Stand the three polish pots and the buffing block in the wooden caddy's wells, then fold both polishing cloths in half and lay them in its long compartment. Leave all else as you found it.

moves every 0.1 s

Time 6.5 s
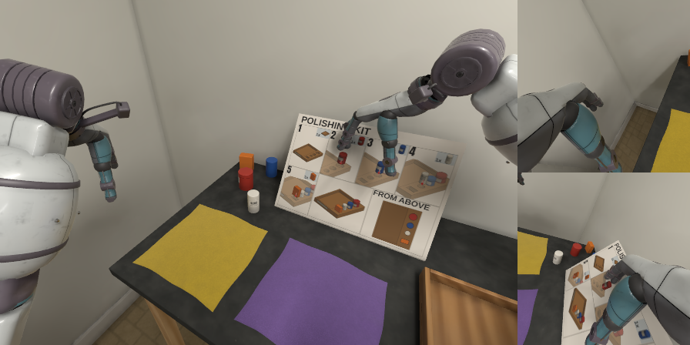C534 R566570376500600500452500588119t521486652i530630654m506630655e660567291 L412578364500600501548501412119t521514652i530370654m506370654e403608267 E472534

hold
R500498500 L500498500
R500492500e498498502 L500492500e504495501
R500485500e497494502 L500485500e507488501
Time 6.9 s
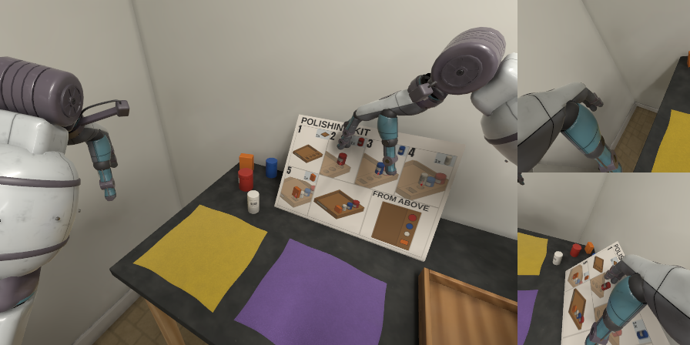C534 R566569376500600500452500588119t521486652i530630654m506630655e660569291 L412577364500600501548501412119t521514652i530370654m506370654e404609268 E472534

R500479500e497487502 L500478500e507481500
R500476499501500500500e498482502 L500474499501500500500e507478501
R499471499e499479503 L500469500e506475503
R499475499e499480502 L501475500500500501500e505477501
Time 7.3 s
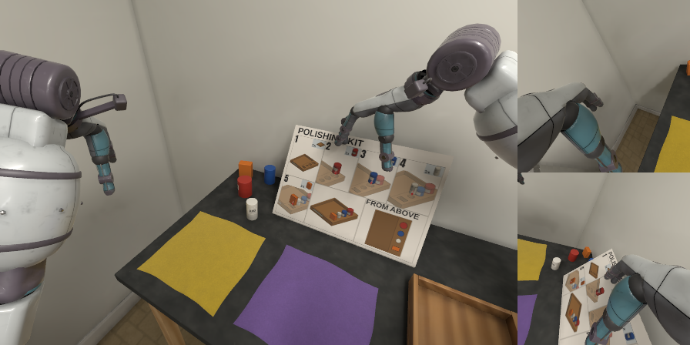C534 R565567379500600501452499588119t521486652i530630654m506630655e657571295 L411574366500600502547502412119t521514652i530370654m506370654e406609271 E472534

R500477500e499481500 L500478500e504478499
R500480500e500481499 L500479500e504479497
R500478500e500479499 L500476500e504476497
R500477500500500501500e500478499 L500477499501500500500e505476496
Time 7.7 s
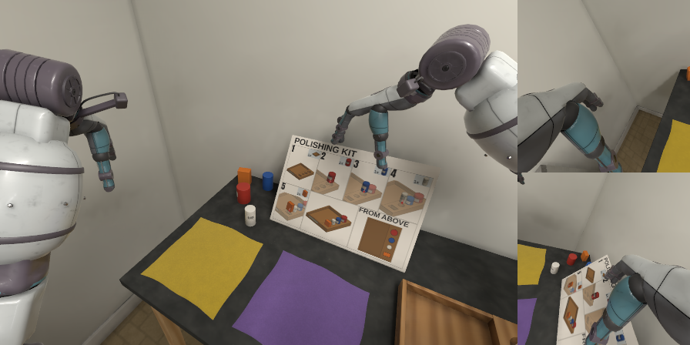C534 R563568382500600501452499588119t521486652i530630654m506630655e655572298 L409575369499600502548502412119t521514652i530370654m506370654e406609274 E472534

R500477500e500478498 L500478499e505477495
R500479500501500500500e501478498 L500478500e505476495
R500478500e501476498 L500477500e506474496
R500479500e501476497 L500480500e506475494
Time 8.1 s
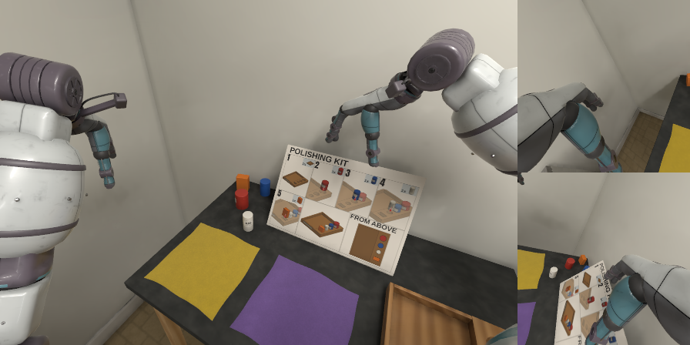C534 R560570386499600502452498588119t521486652i530630654m506630655e653574302 L407576374499600502548503412119t521514652i530370654m506370654e405610277 E472534

R500480500e501475497 L501481500e506475493
R500481500e502475497 L501482500e507476492
R500483500e502474496 L500484500e509477491
R499490500499500500500e502475495 L499492500499500500500e510480488
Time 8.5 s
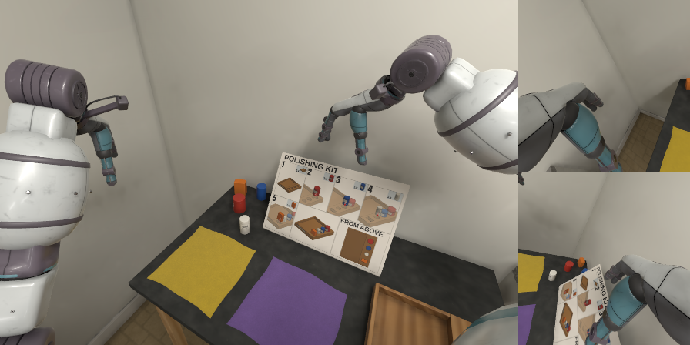C534 R557573393499600502452498588119t521486652i530630654m506630655e650573308 L403580381499600502548502412119t521514652i530370654m506370654e405610280 E472534

Re502483496 L500501500e509487489
R499503501499500499500 L500507501499500499500e507498494
R499506501 L500508501
hold
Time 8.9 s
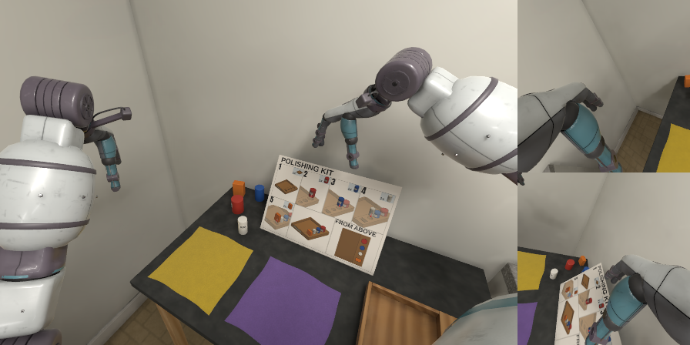C534 R555578397501600500452501588119t521486652i530630654m506630655e649571310 L401586384500600500547500412119t521514652i530370654m506370654e406612280 E472534

hold
hold
Re497507502
Re491519505
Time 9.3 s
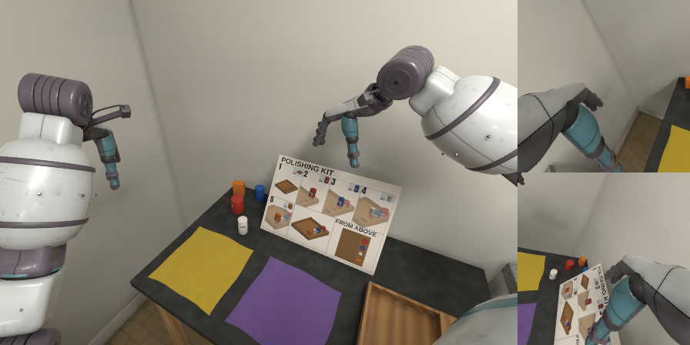C534 R555577397501600500452500588119t521486652i530630654m506630655e649573310 L401585384500600501547501412119t521514652i530370654m506370654e406612281 E472534

Re487526507
Re483528509
R499499500e481529510
Re480529510
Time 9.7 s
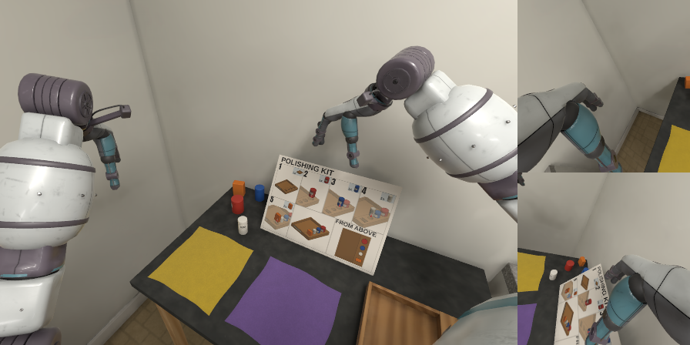C534 R555577397500600500452500588119t521486652i530630654m506630655e642585313 L401585384500600501548501412119t521514652i530370654m506370654e406612280 E472534

Re479528510
Re477527510
Re475526510
Re480519508
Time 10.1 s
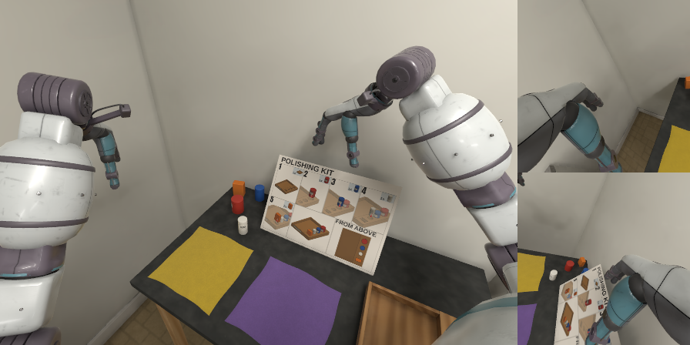C534 R555577397500600500452500588119t521486652i530630654m506630655e632598317 L401585384500600501548501412119t521514652i530370654m506370654e406611280 E472534

R499500500
hold
hold
hold
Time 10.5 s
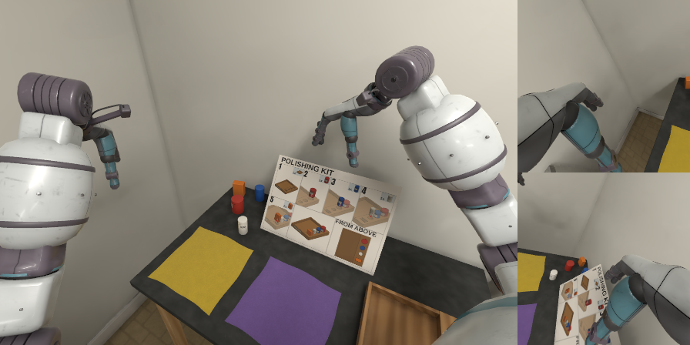C534 R555577397500600500452500588119t521486652i530630654m506630655e630600319 L401585384500600501547501412119t521514652i530370654m506370654e406611281 E472534

hold
hold
B500502495
B500505486
B499508477
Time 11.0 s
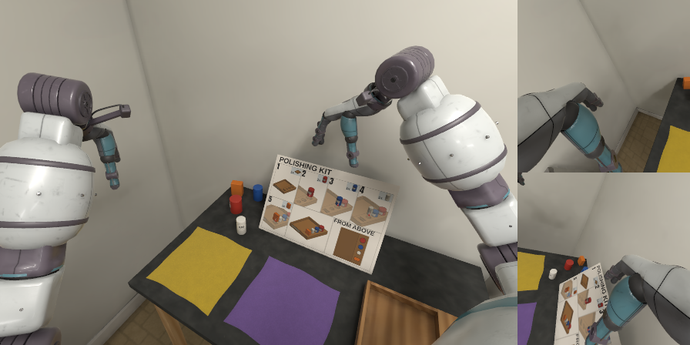C534 R555578397500600500452500588119t521486652i530630654m506630655e630600318 L401585384500600501547501412119t521514652i530370654m506370654e406611280 E472534

B499510468
B499513460
B499516452
B499519445
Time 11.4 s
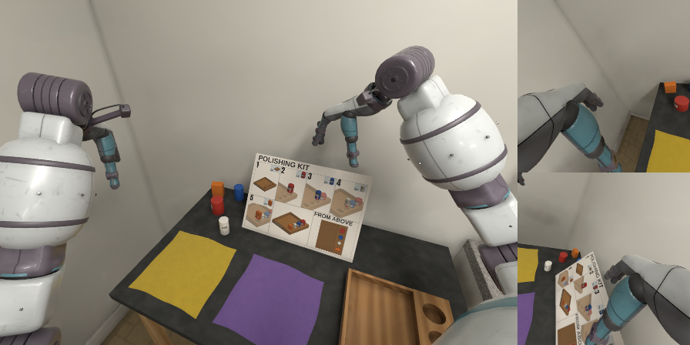C534 R555577397500600500452500588119t521486652i530630654m506630655e629600318 L401585384500600501547501412119t521514652i530370654m506370654e406611280 E472534

B499521438
B499522432
B499524427
B499526424
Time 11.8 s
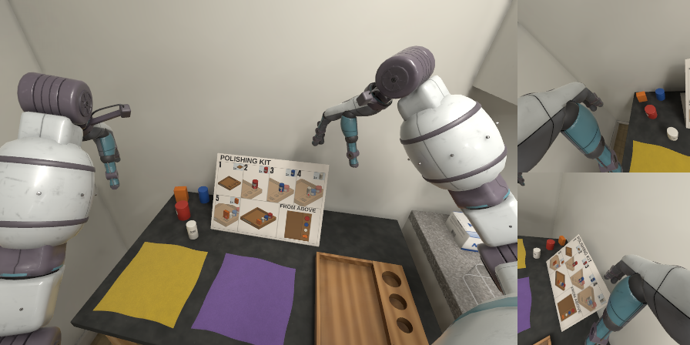C534 R555577397500600500452500588119t521486652i530630654m506630655e630600318 L401585384500600501548501412119t521514652i530370654m506370654e406611281 E472534

B499527421
B500527419
B500527418
B499527418
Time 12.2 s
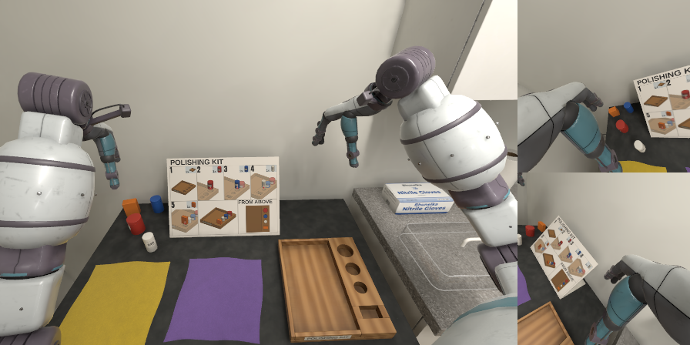C534 R555577397500600500452500588119t521486652i530630654m506630655e630600319 L401585384500600501548501412119t521514652i530370654m506370654e406611281 E472534

B499527419
B499526421
B499525425
L499500500500500500500 B499523429
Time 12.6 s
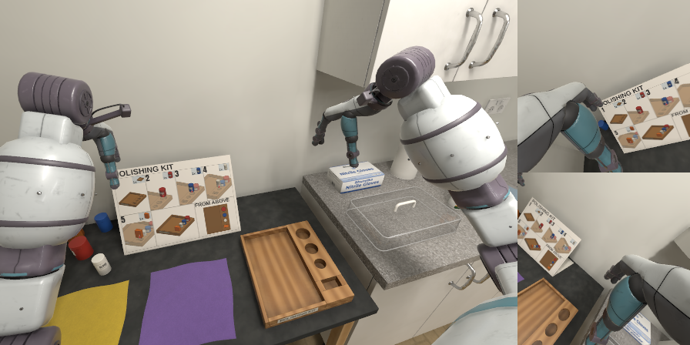C534 R555577397500600500452500588119t521486652i530630654m506630655e631600314 L401585384500600501547501412119t521514652i530370654m506370654e406611283 E472534

B499522434
B499520440
B499518447
B499515454
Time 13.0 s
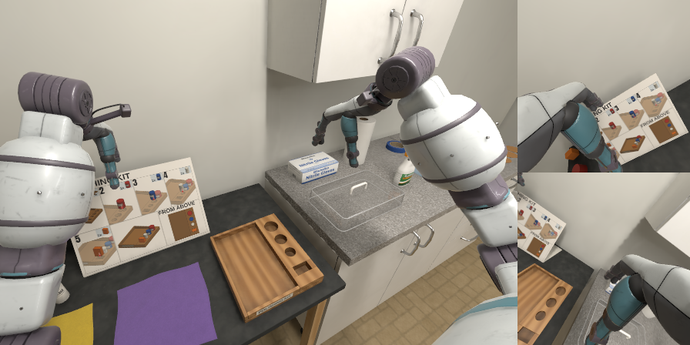C534 R555577397500600500452500588119t521486652i530630654m506630655e631600316 L401585384500600500548500412119t521514652i530370654m506370654e406611282 E472534

B500512462
B500510471
B499507480
B499504489
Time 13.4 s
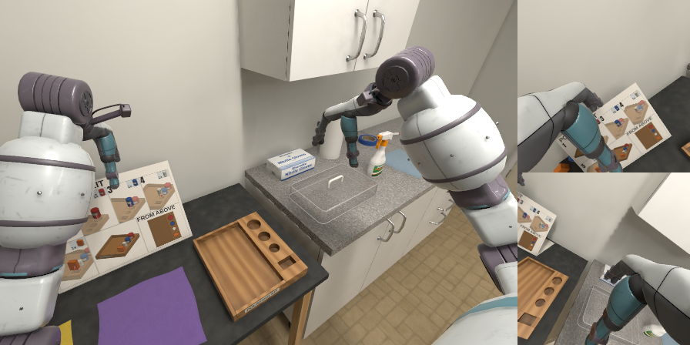C534 R555577397500600500452500588119t521486652i530630654m506630655e630600318 L401585384500600500548501412119t521514652i530370654m506370654e406611281 E472534

hold
hold
hold
hold
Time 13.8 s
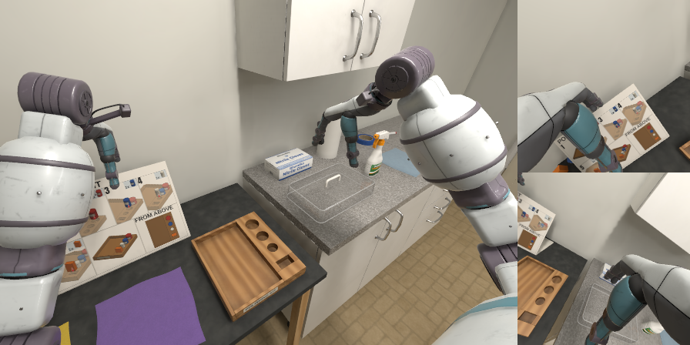C534 R555577397500600500452500588119t521486652i530630654m506630655e630600318 L401585384500600501547501412119t521514652i530370654m506370654e406611281 E472534

hold
hold
E501500
E516505
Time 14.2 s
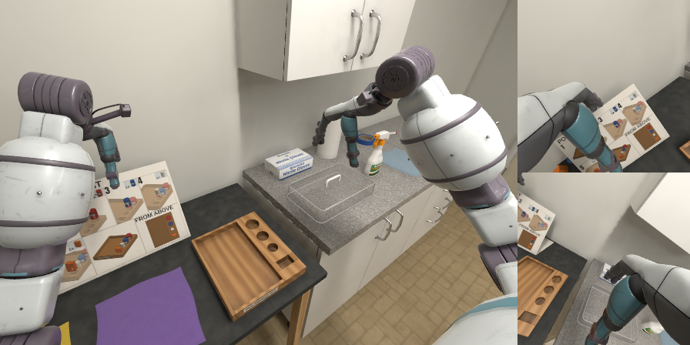C534 R555577397500600500453500588119t521486652i530630654m506630655e630600318 L402585385500600501547501412119t521514652i530370654m506370654e406611281 E472534

E544514
E579525
E607534
E621538
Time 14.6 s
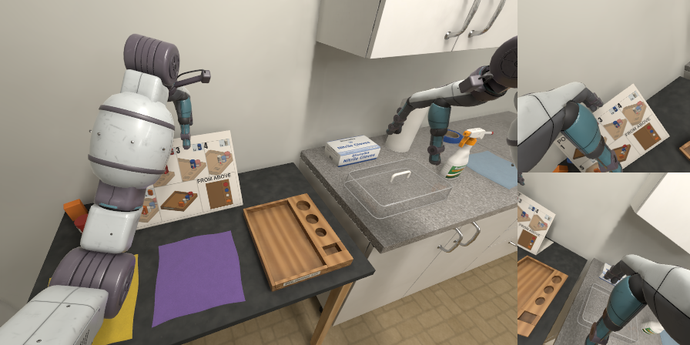C540 R608575370500600500484500599119t521486652i530630654m506630655e653597272 L459583409500600501516501401119t521514652i530370654m506370654e429609310 E491540

E616537
E593529
E558518
hold
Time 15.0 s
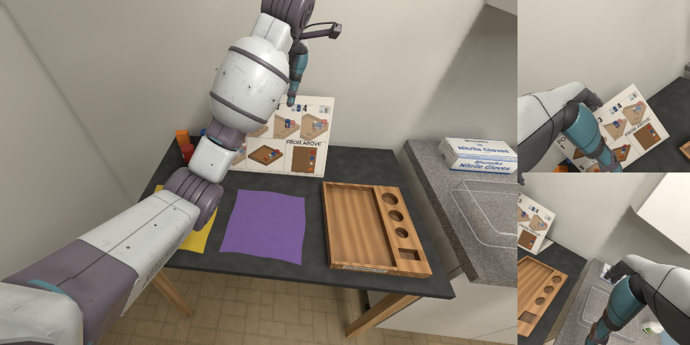C547 R653572322500600500522500598119t521486652i530630654m506630655e658595214 L529580413500600501478501402119t521514652i530370654m506370654e464606332 E513546

hold
hold
hold
hold
hold
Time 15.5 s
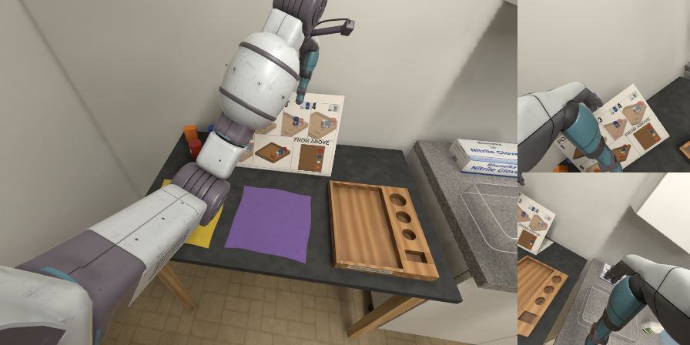C547 R655572319500600500524500597119t521486652i530630654m506630655e657595211 L533580413500600501476501403119t521514652i530370654m506370654e466606333 E514547

L485507502500501500500t500499500i500501500m500502500e476501503
L469514504t500495501i500505501m500505500e450502505
L455520506500502500500t500492501i500508501m500508500e441505502
L450521506499503499500t500490501i500509501m500510500e449511494
